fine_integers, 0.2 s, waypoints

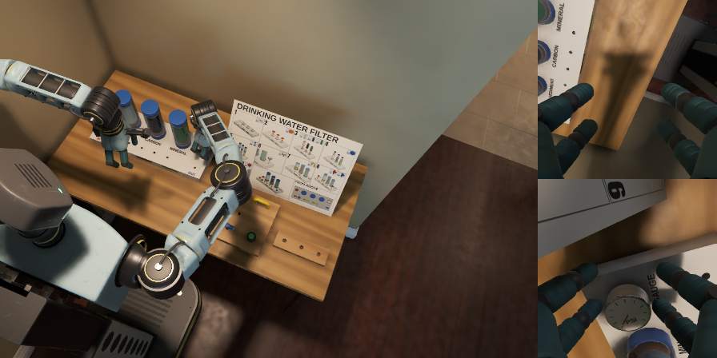R 564 -98 62, 0 0 -100, -97 26 0, 48, tips 19 -32 131, 19 32 131, -19 31 130, -19 -32 131. L 341 31 311, 0 0 -100, -94 -33 0, 56, tips 19 36 130, 19 -36 131, -19 -36 131, -19 36 131. Base. Camera -35 -456 1322, 41 9 -91, 36 -93 8
56355,-9849,6168,-19105,24923,12,4785,1863,-3202,13085,1857,3202,13101,-1857,3082,13043,-1857,-3162,13100,34110,3149,31094,25573,-18189,55,5572,1909,3598,13036,1857,-3594,13056,-1857,-3583,13082,-1857,3565,13095,0,0,0

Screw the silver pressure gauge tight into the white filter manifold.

56905,-9982,6088,-22490,21930,29,4839,1863,-3256,13081,1857,3240,13105,-1857,3170,13127,-1857,-3159,13033,34131,3166,31083,25579,-18193,48,5602,1871,3662,13030,1857,-3663,13058,-1857,-3602,13079,-1857,3548,13098,-3,-4,1
